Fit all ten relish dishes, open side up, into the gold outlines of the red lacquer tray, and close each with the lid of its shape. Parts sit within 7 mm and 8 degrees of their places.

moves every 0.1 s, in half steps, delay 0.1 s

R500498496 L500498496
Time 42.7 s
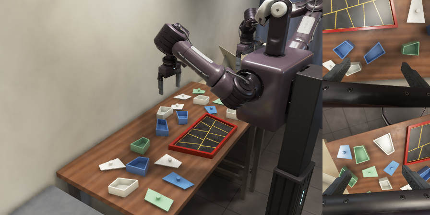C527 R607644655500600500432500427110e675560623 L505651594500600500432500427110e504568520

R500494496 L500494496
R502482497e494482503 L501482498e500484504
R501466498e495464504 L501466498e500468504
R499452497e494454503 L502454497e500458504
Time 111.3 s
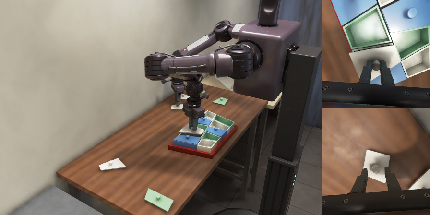C527 R518709672500600500474500597036e580596662 L533698579500600500559500419017e492596527

R503518499500502500474 L502520497500500500519
L502508497
R504500498
hold
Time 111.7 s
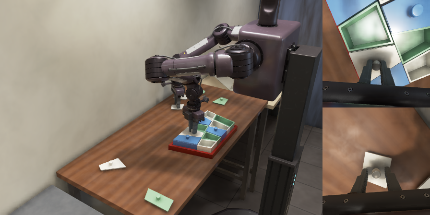C527 R518713672500600500475500597030e578599660 L533702579500600500559500419017e493599527

hold
hold
R501492498 L501494498
R501468498 L501470498
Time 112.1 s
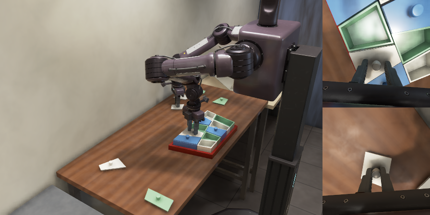C527 R518713672500600500475500597017e579599661 L533702579501600500559500419036e493599527

R505442496 L499448497
R509434480 L487460490499494502500
R515434458500502500500 L471482481499486502500
R520432433500506500500 L448496470500478500500
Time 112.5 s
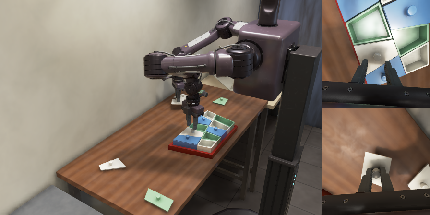C527 R519700667500600500475500597017e583590665 L530694577500600500563500422036e491594523

R523432412500508500500 L428500461500472500500
R524458401500508500500 L419500456500468500500
R527486400498508499500 L419498456502466501500
R529500401498508499500 L421498457502466501500
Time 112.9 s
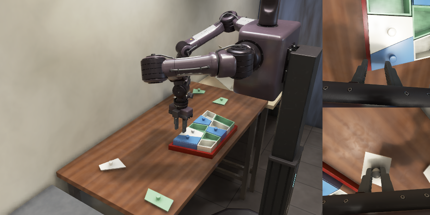C527 R524690650499600500481500598017e587585668 L515694569500600500578500437036e490592510

R526500402500506500500 L422500460500468500500
R527500405500506500500 L422500460500468500500
R527500405500508500500e471506479 L420498459500466500500e507488463
R528498403500508500500 L420498459499466502500
